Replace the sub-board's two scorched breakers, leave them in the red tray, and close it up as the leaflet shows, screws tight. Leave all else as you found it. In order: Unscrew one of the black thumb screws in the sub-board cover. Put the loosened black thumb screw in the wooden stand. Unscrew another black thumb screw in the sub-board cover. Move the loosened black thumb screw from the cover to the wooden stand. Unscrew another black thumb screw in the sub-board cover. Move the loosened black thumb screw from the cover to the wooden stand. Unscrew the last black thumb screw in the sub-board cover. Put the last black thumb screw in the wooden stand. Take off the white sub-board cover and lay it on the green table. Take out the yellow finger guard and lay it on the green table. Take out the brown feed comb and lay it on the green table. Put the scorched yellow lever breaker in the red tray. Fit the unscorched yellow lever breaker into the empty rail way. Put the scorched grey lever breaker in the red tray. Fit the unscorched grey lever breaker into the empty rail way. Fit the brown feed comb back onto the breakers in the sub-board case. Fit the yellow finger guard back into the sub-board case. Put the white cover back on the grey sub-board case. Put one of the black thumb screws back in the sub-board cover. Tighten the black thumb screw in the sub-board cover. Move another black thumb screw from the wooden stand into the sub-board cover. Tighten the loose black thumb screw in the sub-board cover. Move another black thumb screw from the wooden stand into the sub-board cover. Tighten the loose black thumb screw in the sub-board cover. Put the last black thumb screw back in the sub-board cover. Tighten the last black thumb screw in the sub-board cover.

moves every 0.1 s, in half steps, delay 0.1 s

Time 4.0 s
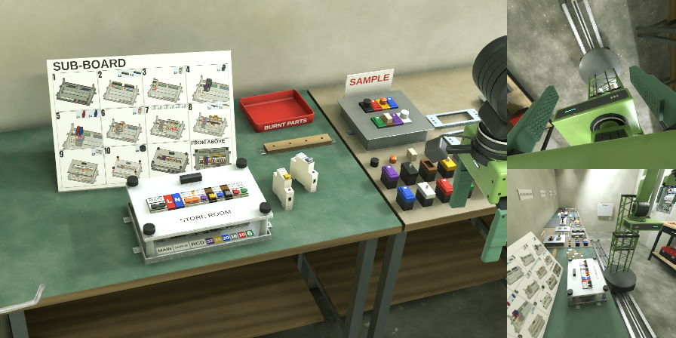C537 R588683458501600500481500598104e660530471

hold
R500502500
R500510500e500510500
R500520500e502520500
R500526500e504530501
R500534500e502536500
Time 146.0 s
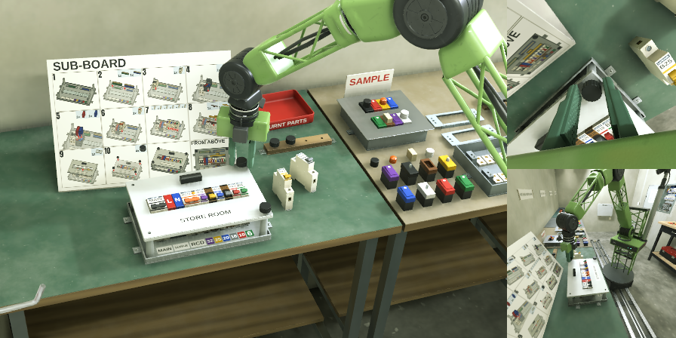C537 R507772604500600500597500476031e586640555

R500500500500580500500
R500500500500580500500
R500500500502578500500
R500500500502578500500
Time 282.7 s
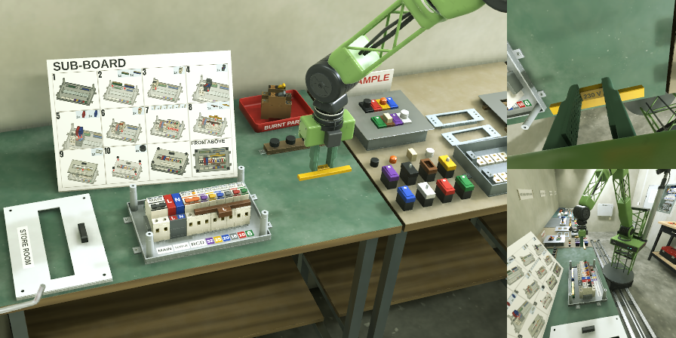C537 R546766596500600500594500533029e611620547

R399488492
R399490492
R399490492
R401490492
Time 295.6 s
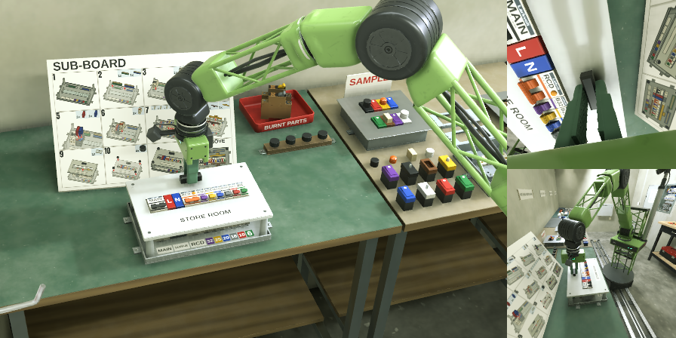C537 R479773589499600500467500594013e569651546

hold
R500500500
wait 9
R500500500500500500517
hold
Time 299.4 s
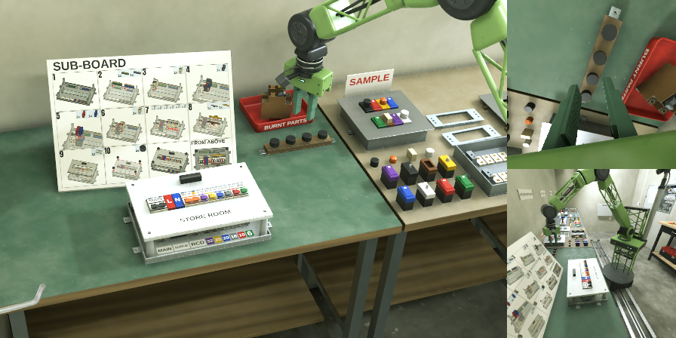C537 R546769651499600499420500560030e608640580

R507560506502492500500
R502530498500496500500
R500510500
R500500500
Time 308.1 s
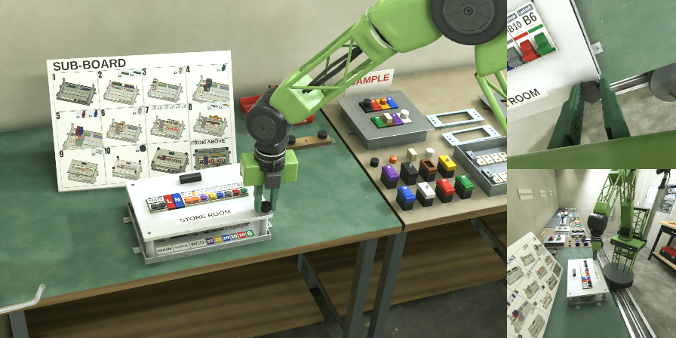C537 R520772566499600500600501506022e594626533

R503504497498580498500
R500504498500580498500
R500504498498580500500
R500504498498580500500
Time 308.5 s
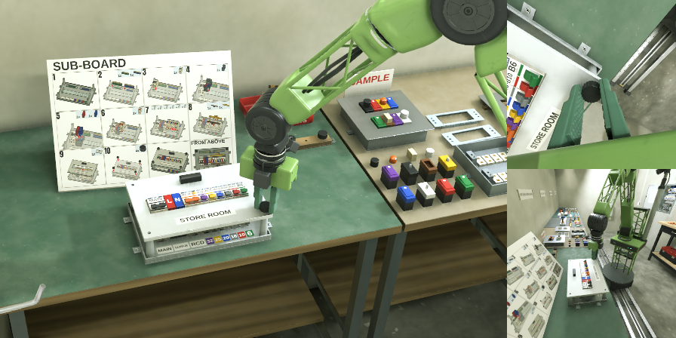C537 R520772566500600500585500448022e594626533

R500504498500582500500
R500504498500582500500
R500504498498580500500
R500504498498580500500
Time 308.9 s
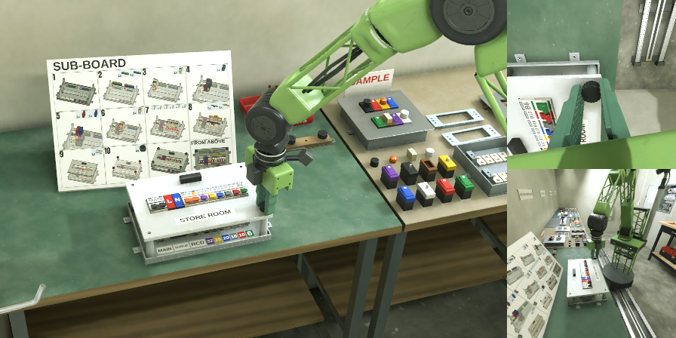C537 R520772566500600500546500411022e594626533

R500504498500580500500
R500504498500580500500
R500504498498574500510
R500504500500546500508
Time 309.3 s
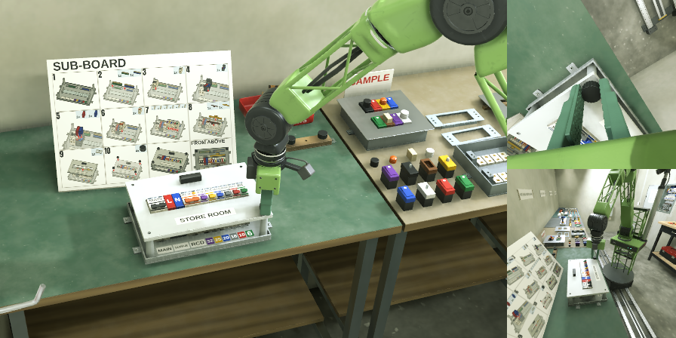C537 R520772566500600500488500401022e594626533

R500504500500518500500
hold
hold
hold
R500500500500466500500
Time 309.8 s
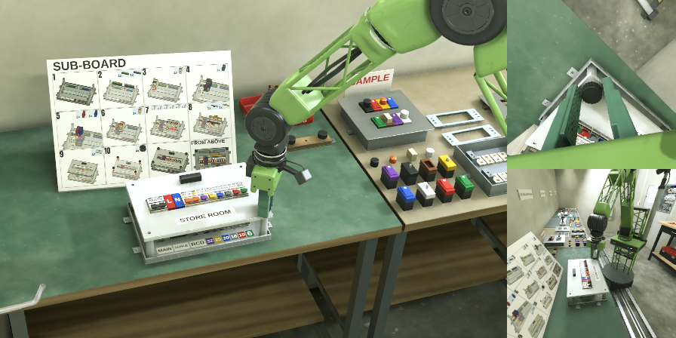C537 R520773566500600500474500403031e593626533

R500500500500432500500
R500500500500422500500
R500500500500420500500
R500500500500420500500
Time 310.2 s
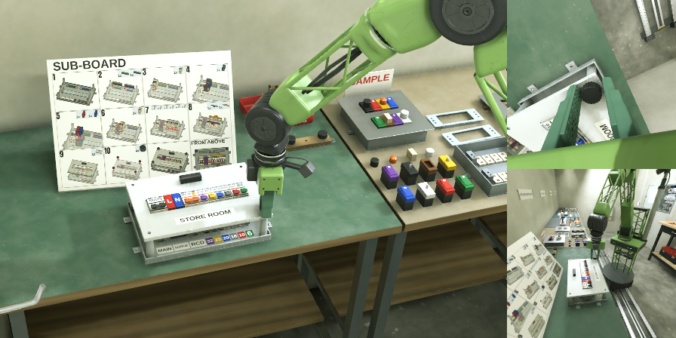C537 R520773566500600500522500402031e593626533

R500500500500422500500
R500500500500422500500
R500500500500420500500
R500500500500420500500
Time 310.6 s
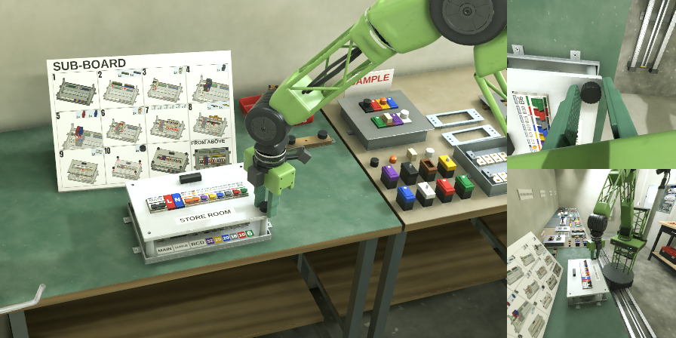C537 R520773566500600500569500427031e593626533

R500500500500422500500
R500500500500422500500
R500500500500420500500
R500500500500420500500
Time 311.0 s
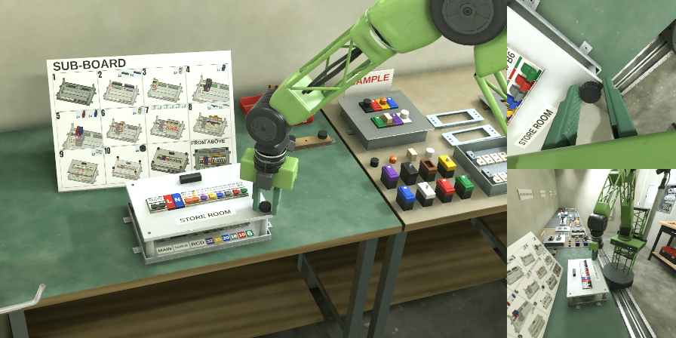C537 R520773566500600500599500487031e594626533

R500500500500422500500
R500500500500422500500
R500500500500420498500
R500500500500420498500
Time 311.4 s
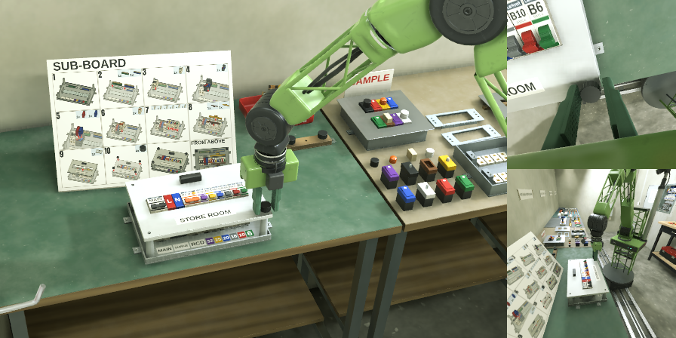C537 R520773566500600500589500547031e593626533

R498500500500422500500
R500500500500422500500
R500500500500420500500
R500500500500420500500
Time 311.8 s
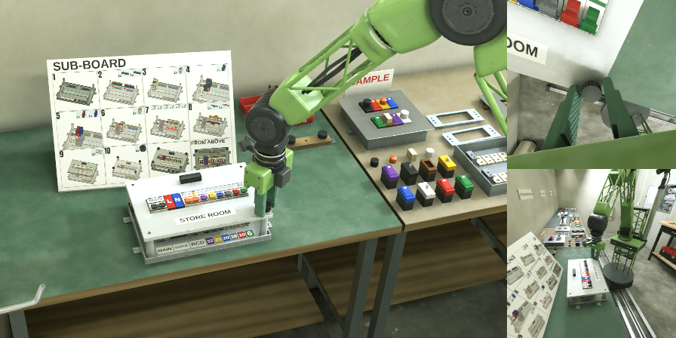C537 R520773566500600500546500589031e593626533

R500500500500422500500
R500500500500422500500
R500500500500422500500
R500500500500420500500
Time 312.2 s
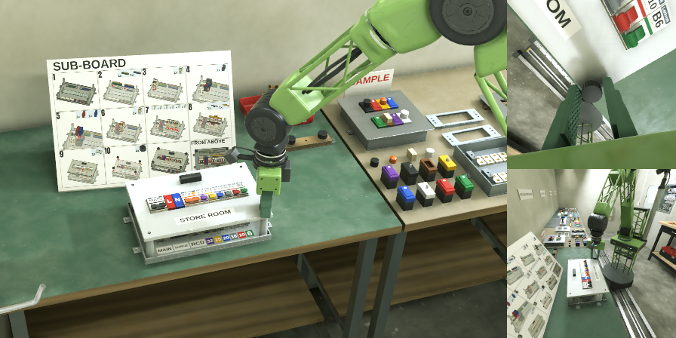C537 R520773566500600500487500599031e594626533

R500500500500420500500
R500500500500422500500
R500500500500422500500
R500500500500420500500
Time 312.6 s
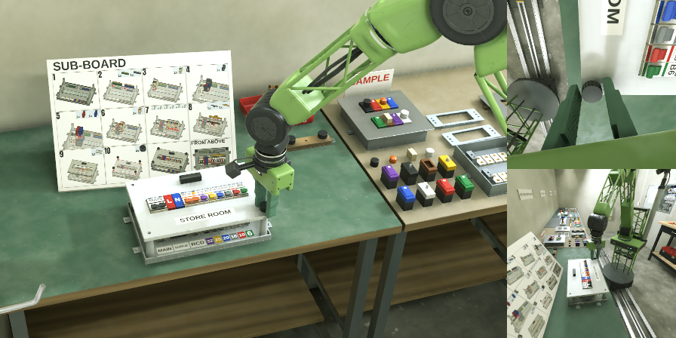C537 R520773566500600500438500579031e594626533

R500500500500420500500
R500500500500422500500
R500500500500422500500
R500500500500420500500
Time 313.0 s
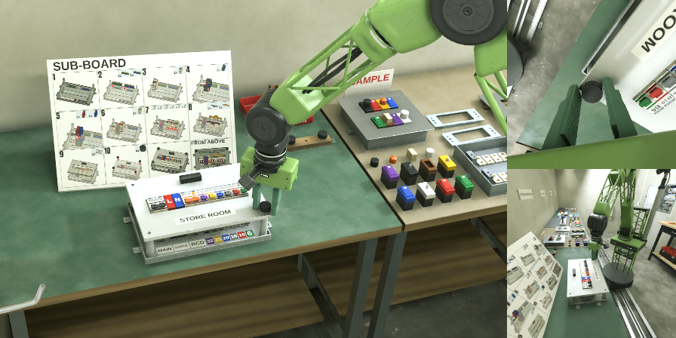C537 R520773566500600500402500521031e594626533

R500500500500420500500
R500500500500422500500
R500500500500422500500
R500500500500422500500
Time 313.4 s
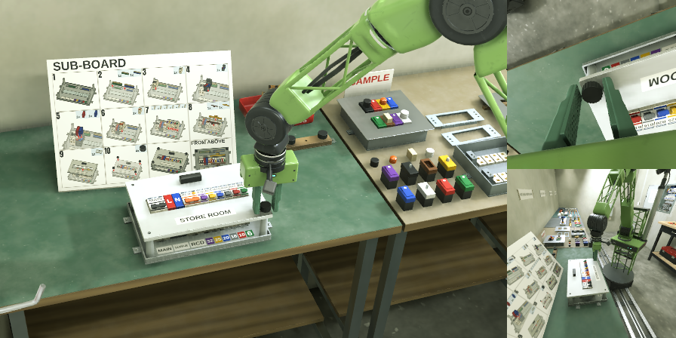C537 R520773566500600500405500469031e594626533

R500500500500420500500
R500500500500426500500
R500500500500456500500
R500500500500486500500
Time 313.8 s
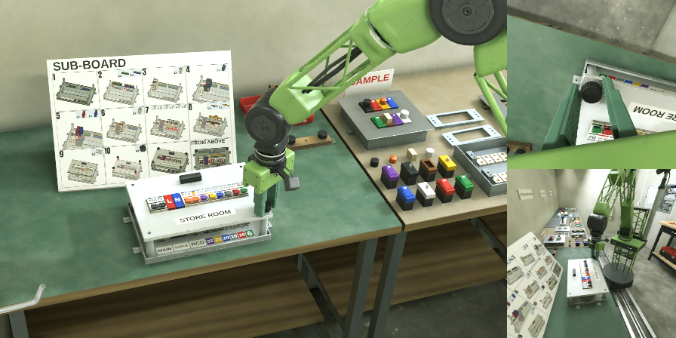C537 R520773566500600499442500419031e593626533

hold
hold
R500500500500534500479
R500500500500568500500
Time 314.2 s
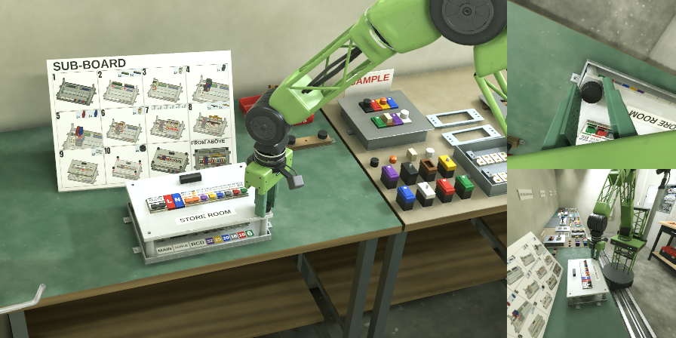C537 R520773566500600499441500419031e593626533

R500500500500578500500
R500500500500578500500
R500500500500580500500
R500500500500580500500
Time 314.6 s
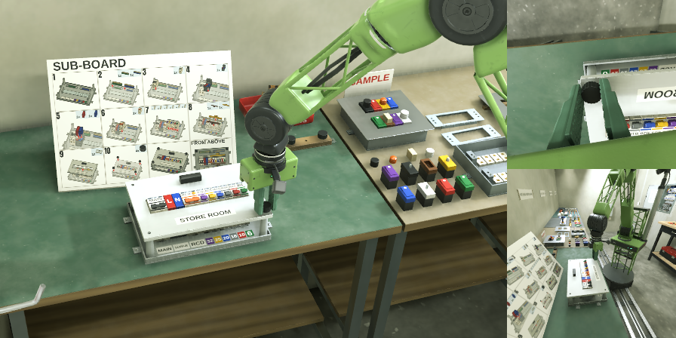C537 R520773566500600499406500466023e593626533

R500498500500578500500
R500498500500578500500
R502498500500580500500
R502498500500580500500
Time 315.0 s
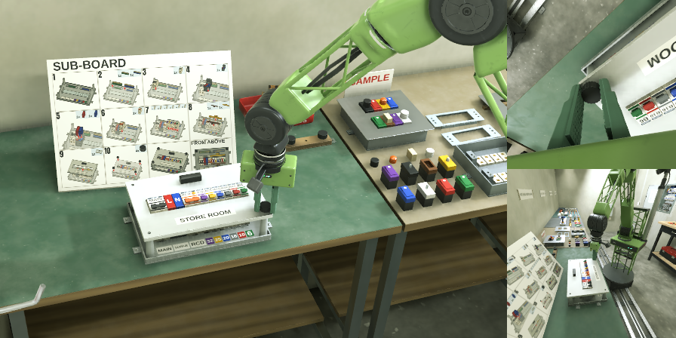C537 R520773566500600500404500526022e593626533

R502498500500578500500
R502498500500578500500
R502498500500580500500
R502498500500580500500
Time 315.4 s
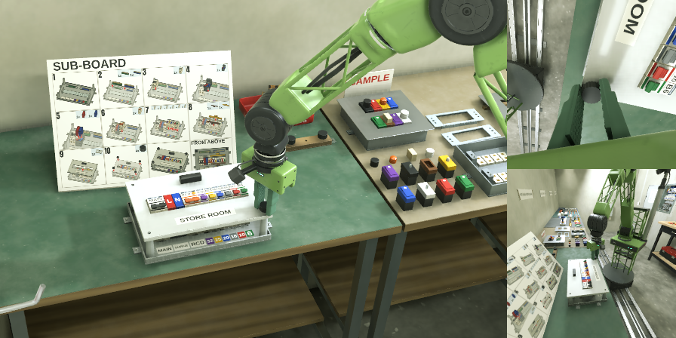C537 R520773566500600500436500577022e593626533

R502498500500578500500
R502498500500578500500
R502498498500580500500
R502498498500580500500
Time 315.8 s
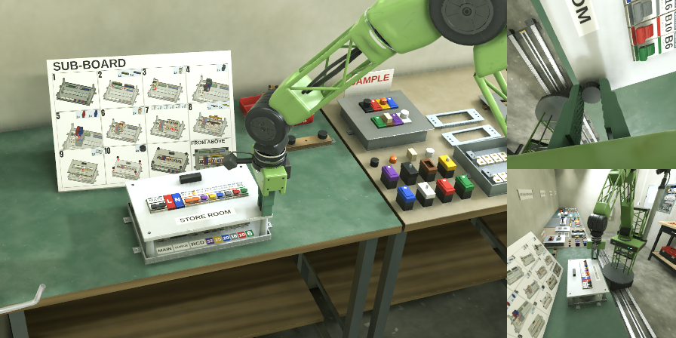C537 R520773566500600500491500600022e593626533

R502498498500578500500
R502498498500578500500
R502498498500580500500
R502498498498580500500
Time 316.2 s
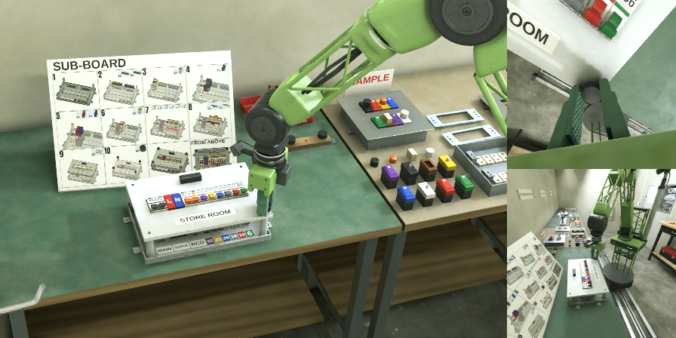C537 R520773566500600501550499587022e593626533

R502498498498578500500
R502498498500578500500
R502498498500580500500
R502498498500580502500
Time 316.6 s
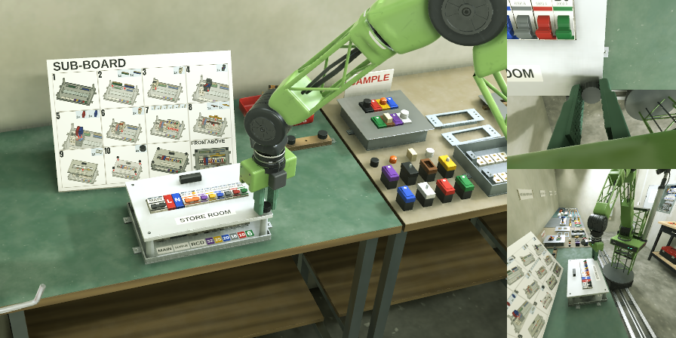C537 R520773566500600501591499542022e593626533

R502498498500578502500
R500498498500578500500
R500498498500580502500
R500498498500580502500
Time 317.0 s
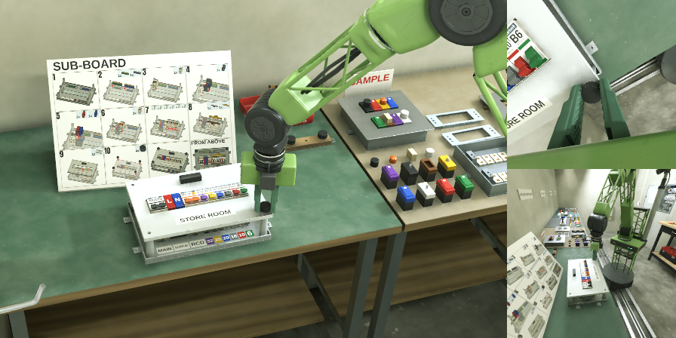C537 R520773566501600500598499483022e593626533

R500498498500578500500
R500498498500578502500
R500498498500580502500
R500498498500580500500
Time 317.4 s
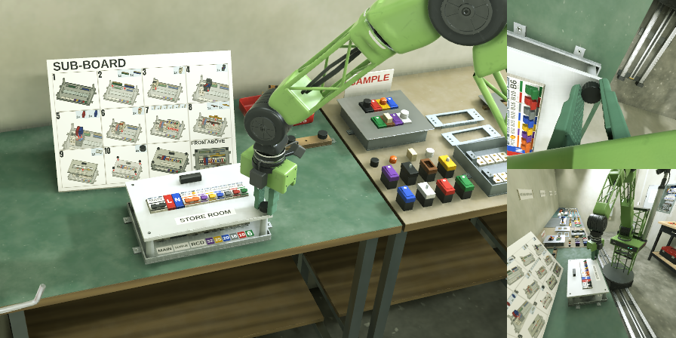C537 R520773566500600500571500429022e593626533

R500498498500578500500
R500498498500578500500
R500498498500580500500
R500498498502580500500
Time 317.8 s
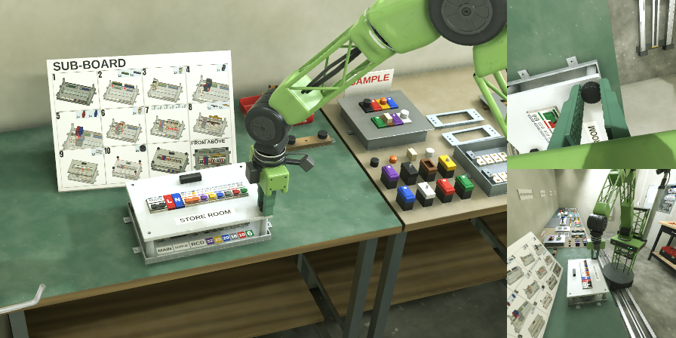C537 R520773566500600499518499402022e593626533

R500498500502574500510
R500498500500544500508
R500500500500514500500
hold
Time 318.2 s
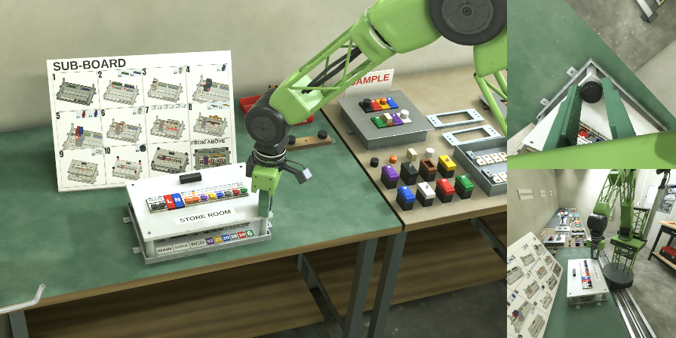C537 R520772566500600499475499403031e593626533

R500500500
hold
hold
hold
R500500500500466500500
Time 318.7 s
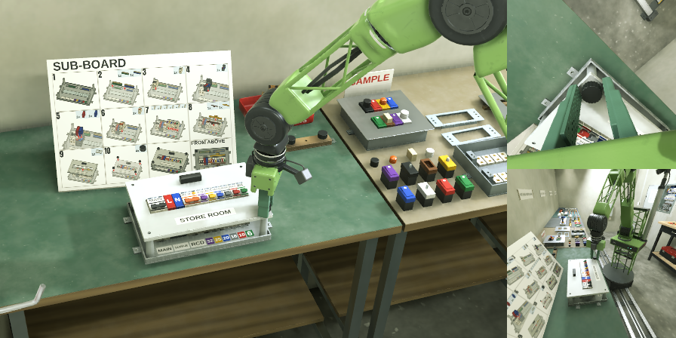C537 R520773566500600500475500403031e593626533

R500500500500434500500
R500500500500422500500
R500500500500420500500
R500500500500422500500
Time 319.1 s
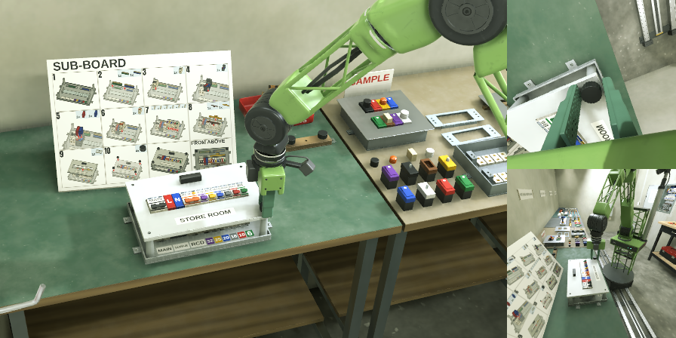C537 R520773566500600500530500405031e593626533

R500500500500422500500
R500500500500420500500
R500500500500420500500
R500500500500422500500
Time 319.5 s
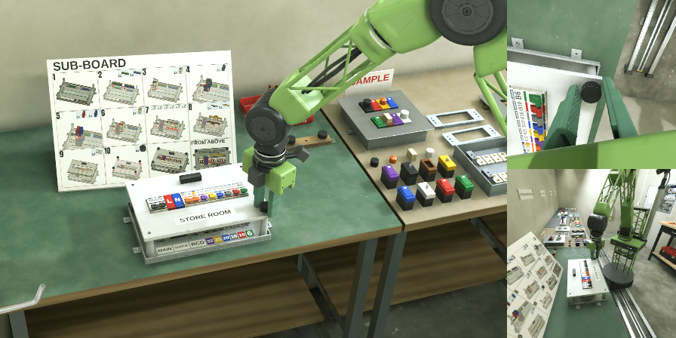C537 R520773566500600500579500439031e593626533

R500500500500422500500
R500500500500422500500
R500500500500422500500
R500500500500420500500
